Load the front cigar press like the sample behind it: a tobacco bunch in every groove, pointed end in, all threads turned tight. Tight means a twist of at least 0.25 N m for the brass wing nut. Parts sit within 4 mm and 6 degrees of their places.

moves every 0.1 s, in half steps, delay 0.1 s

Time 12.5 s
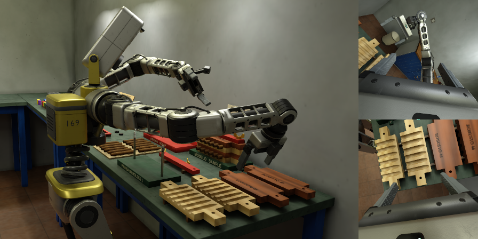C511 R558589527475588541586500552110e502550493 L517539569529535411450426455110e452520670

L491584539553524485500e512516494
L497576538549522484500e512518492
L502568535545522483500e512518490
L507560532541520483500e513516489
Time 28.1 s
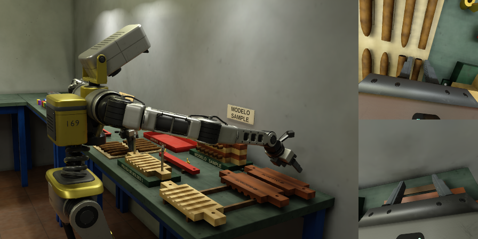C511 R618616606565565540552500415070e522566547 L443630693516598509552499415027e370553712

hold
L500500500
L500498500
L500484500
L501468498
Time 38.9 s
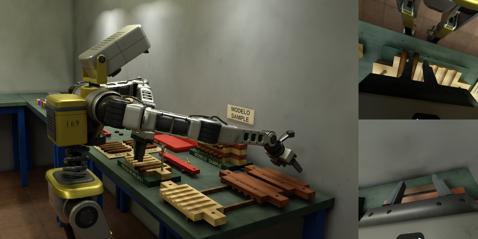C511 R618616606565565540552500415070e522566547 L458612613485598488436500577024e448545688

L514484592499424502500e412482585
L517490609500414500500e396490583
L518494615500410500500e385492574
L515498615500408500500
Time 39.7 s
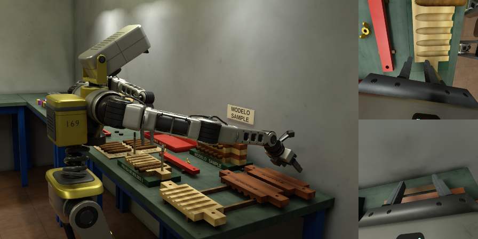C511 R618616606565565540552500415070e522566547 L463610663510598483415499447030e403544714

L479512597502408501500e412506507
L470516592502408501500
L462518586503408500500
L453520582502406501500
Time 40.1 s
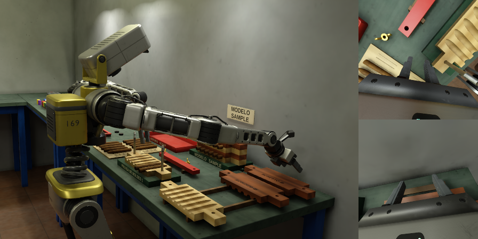C511 R618616606565565540552500415070e522566547 L457613681518598493463500407030e383547715

L442522577500406500500
L434526571500410500500
L436524558500420500500
L442522545502434501500
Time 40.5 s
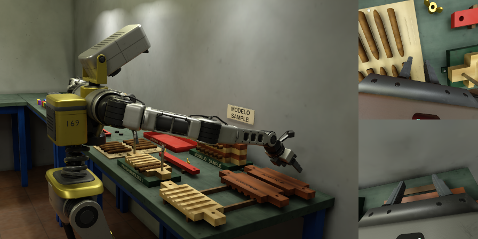C511 R618616606565565540552500415070e522566547 L442619698518598506535499406030e365552710

L457516531502454501500
L473510518500472500500
L487504508500486500500
hold
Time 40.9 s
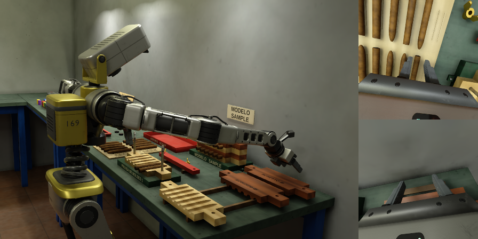C511 R618616606565565540552500415070e522566547 L437621701517598510552499415030e358553707

hold
hold
hold
L503518500
L503534500
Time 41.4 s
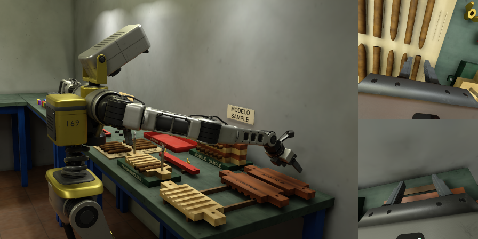C511 R618616606565565540552500415070e522566547 L437622701517598510552500415030e359553708

L500540500
L498538499
L501524498
L501508498500500500485
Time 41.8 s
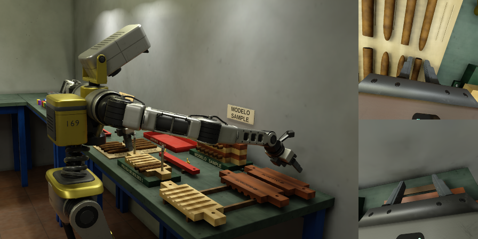C511 R618616606565565540552500415070e522566547 L437630701517598510552500415030e361554709

L500500500
hold
hold
L500496500
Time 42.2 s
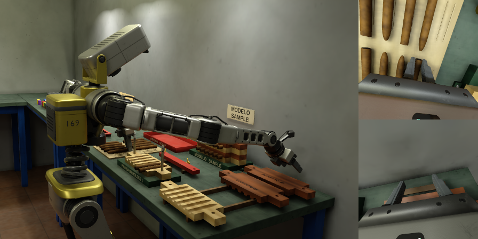C511 R618616606565565540552500415070e522566547 L437630701517598510552500415017e361554709

L500484500
L501472498
L503468495500504500500
L508470491500514500500
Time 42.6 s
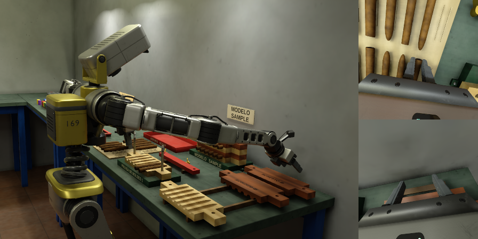C511 R618616606565565540552500415070e522566547 L438625701517598510551500414017e360553708

L520474478500532500500
L533476462500552500500
Re498500499 L544478448500572500500e550484520
L552478436500584500500
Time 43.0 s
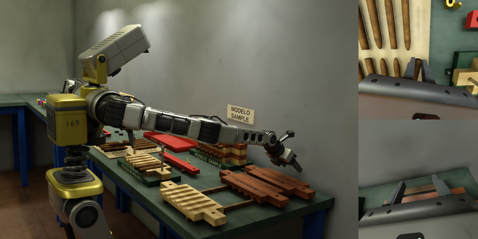C511 R618616606565565540552500415070e522566547 L446619691519598501507500400017e366551711

L557476432500590500500
L555480431499594502500
L552482432500594500500
L549482429500594500500e589478508
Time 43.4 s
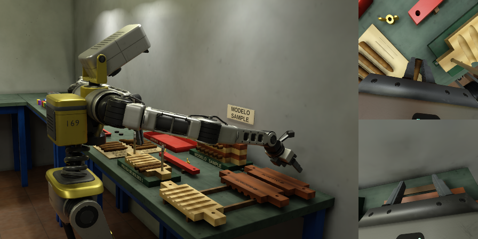C511 R618616606565565540552500415070e522566547 L456615677516598490447500415017e384548715

L543482425500594500500e595476500
L536484423498594499500e592482494
L527486419498594499500
L519486413500594500500
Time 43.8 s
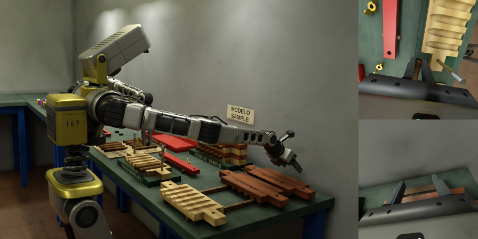C511 R618616606565565540552500415070e522566547 L464611660505598482404500471017e406543713

L506490407500594500500
L492492399498592499500
L474496394498590499500e590492458
L462502390500586500500
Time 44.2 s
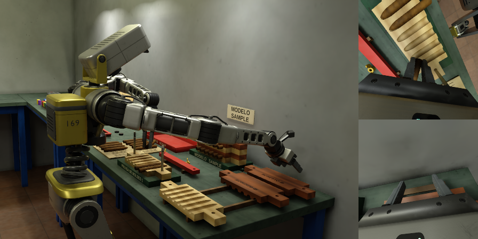C511 R618616606565565540552500415070e522566547 L461610635490598484413500549017e427542706

L456512391500582500500
L460522399500574500500
L470536428500552500500
L483546459497530500500
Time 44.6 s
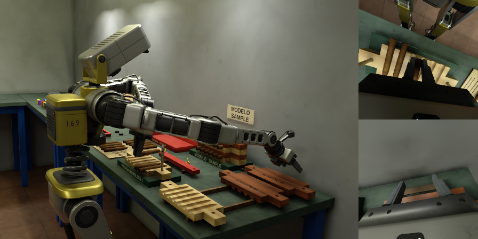C511 R618616606565565540552500415070e522566547 L454614617484598490443499582017e446545691

L493544483497514500500
L500534497
L500518500
hold
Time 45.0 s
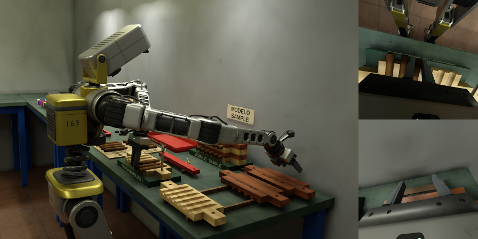C511 R618616606565565540552500415070e522566547 L453622615483598490448500586017e448550689

hold
hold
L498500499501500498507
hold
L500496500
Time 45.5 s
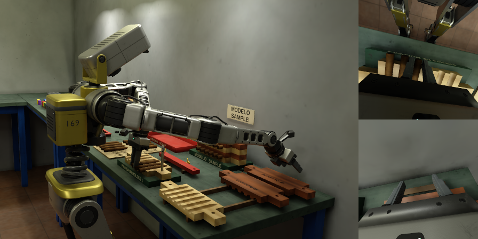C511 R618616606565565540552500415070e522566547 L453622615484598491448500586024e448550688

L500482500e499480502
L499462504
L495440518
L490428539
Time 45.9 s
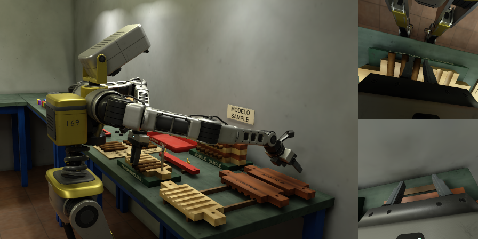C511 R618616606565565540552500415070e522566547 L453616615484598491448500586024e446544690

L481440577
L472464610499500502506
L464486626
L458500627e353508568
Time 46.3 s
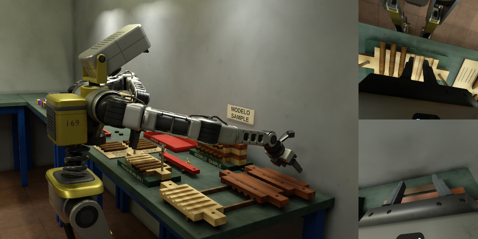C511 R618616606565565540552500415070e522566547 L448605634484598490448501586030e423541707

L449512623e346514549
L438522617
L430530612
L425534608
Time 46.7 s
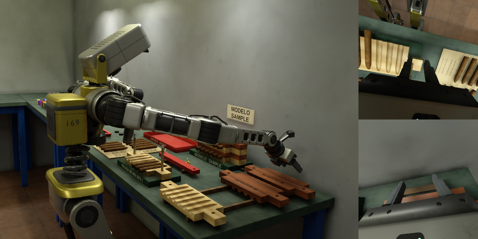C511 R618616606565565540552500415070e522566547 L436608661484598489448501585030e387546715

L422536604
L418540601
L418540594
L423538583
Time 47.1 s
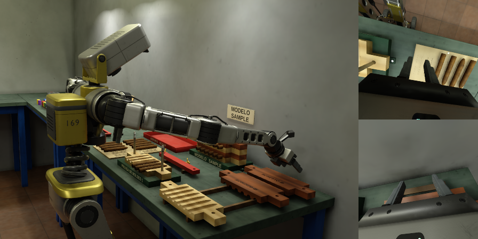C511 R618616606565565540552500415070e522566547 L419615683484598489448501585030e356552706

L441530561e436514455
L463520540
L484510520
L494504505
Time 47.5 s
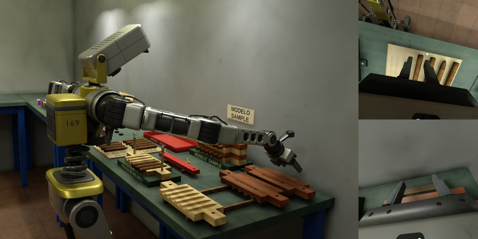C511 R618616606565565540552500415070e522566547 L408621695484598490448501586030e346554700

hold
hold
hold
L500518500
L500534500
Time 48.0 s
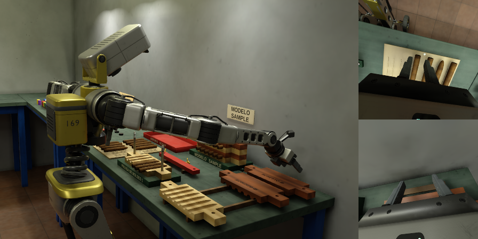C511 R618616606565565540552500415070e522566547 L408621695484598490448500586030e346554700

L500540500500498500500
L500538500
L498524499
L500506500500500500485
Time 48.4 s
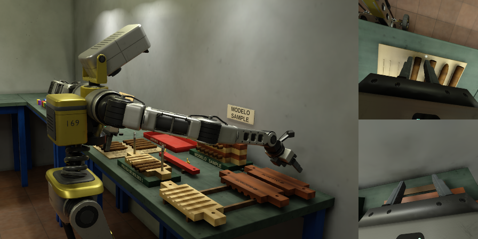C511 R618616606565565540552500415070e522566547 L408630695483598490448500585030e348554701

L500500500
hold
hold
L500498500
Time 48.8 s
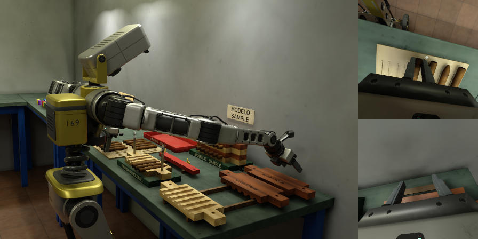C511 R618616606565565540552500415070e522566547 L408630695483598490448500585017e348554702

L500484500
L501470498
L507460493
L516452484
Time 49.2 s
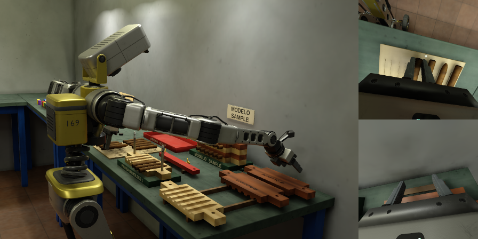C511 R618616606565565540552500415070e522566547 L408624694484598490448500585017e347554701

L534438468
L553428452
L564422440
L567420435
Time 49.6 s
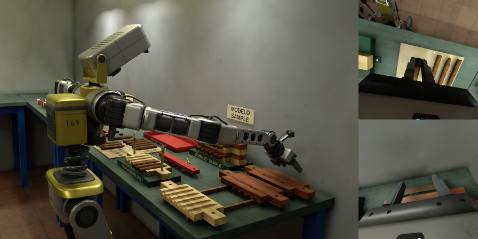C511 R618616606565565540552500415070e522566547 L421606683484598490448499585017e358552707

L568424430e607456538
L567428425
L565436416
L562446407
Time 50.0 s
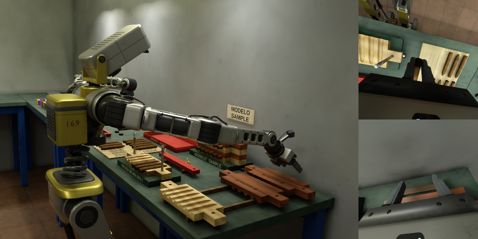C511 R618616606565565540552500415070e522566547 L433593668483598491448499585017e383541714

L555458397
L549470388498500499500e629444475
L541490382e629452461
L532512384e626466449
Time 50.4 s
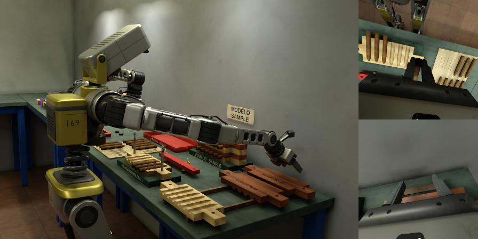C511 R618616606565565540552500415070e522566547 L444586644483598491448499585017e413529708

L527548395
L523578414
L518602439
L512612462e562554470
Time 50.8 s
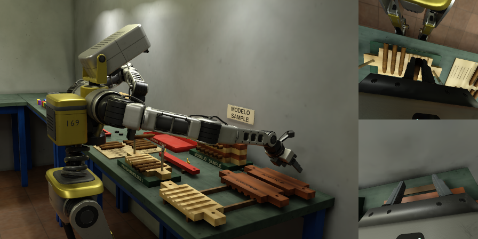C511 R618616606565565540552500415070e522566547 L448601625483598491448499585017e436532697

L505602482e539552483
L502582494e522544489
L501558498
L500538500
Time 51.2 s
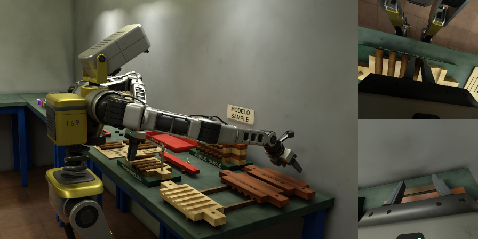C511 R618616606565565540552500415070e522566547 L449619622483598490448499585017e443542694

L500518500
hold
L502500501
hold
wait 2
